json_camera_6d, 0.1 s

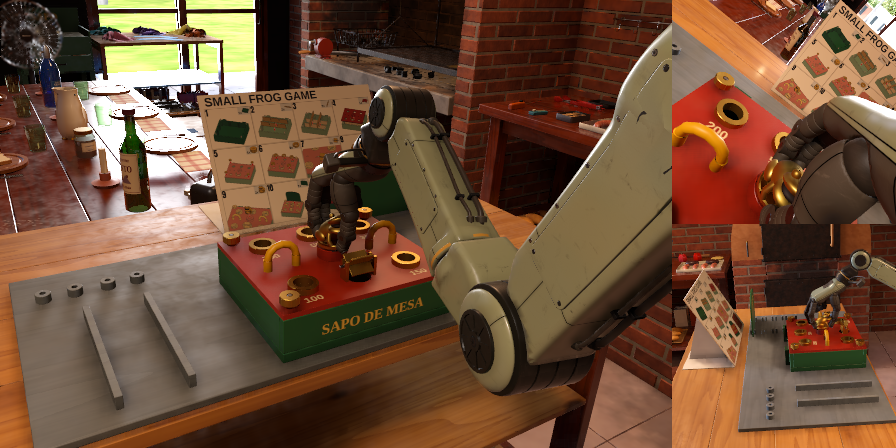R -4 18 963, -6 90 44, -50 -41 77, 39, tips 19 27 148, 31 85 150, 8 86 150, -14 52 68. Base. Camera 522, 3 -92 -39
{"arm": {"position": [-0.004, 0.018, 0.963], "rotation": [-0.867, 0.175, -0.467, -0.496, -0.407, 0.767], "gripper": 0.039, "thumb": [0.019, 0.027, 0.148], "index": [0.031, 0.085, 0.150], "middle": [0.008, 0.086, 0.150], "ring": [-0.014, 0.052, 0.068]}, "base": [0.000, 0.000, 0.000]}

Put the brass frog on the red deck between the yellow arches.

{"arm": {"position": [-0.004, 0.018, 0.963], "rotation": [-0.867, 0.176, -0.467, -0.496, -0.407, 0.767], "gripper": 0.025, "thumb": [0.020, 0.031, 0.148], "index": [0.030, 0.082, 0.149], "middle": [0.008, 0.083, 0.149], "ring": [-0.014, 0.052, 0.068]}, "base": [0.000, 0.000, 0.000]}
